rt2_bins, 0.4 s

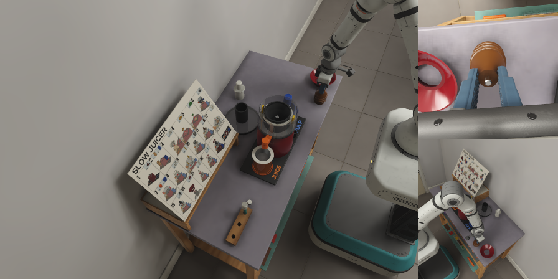R 424 -217 86, 0 0 -100, 3 100 0, 23. Camera 349 774 1177, 33 -43 -84, -89 -45 -12

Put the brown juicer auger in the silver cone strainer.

0 130 134 174 128 128 128 225
